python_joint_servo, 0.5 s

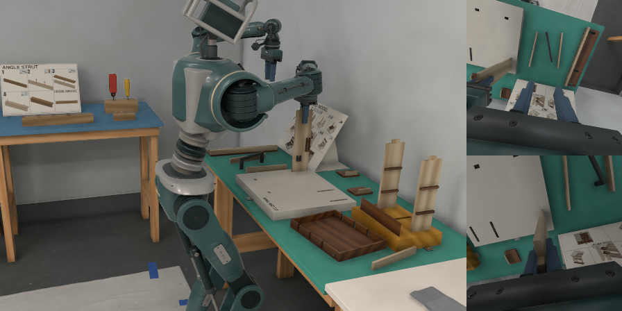R joints 96 -19 -93 47 -83 90 -113, 477 154 251, 0 0 -100, 2 100 0, 9. L joints 141 63 -121 105 -65 100 -142, 399 330 394, 0 0 -100, 0 100 0, 36. Torso joints 412. Base. Camera -489 -1543 744, 35 88 -32, 93 -35 3
right.servo_j([1.675, -0.326, -1.628, 0.824, -1.440, 1.573, -1.979])
right.gripper.move(0.009)
left.servo_j([2.465, 1.093, -2.114, 1.832, -1.139, 1.742, -2.477])
left.gripper.move(0.036)
torso.move(0.412)
base.move(0.000, 0.000, 0.000)

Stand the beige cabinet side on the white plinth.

right.servo_j([1.638, -0.326, -1.652, 0.828, -1.458, 1.542, -1.976])
right.gripper.move(0.000)
left.servo_j([2.463, 1.091, -2.114, 1.827, -1.139, 1.742, -2.479])
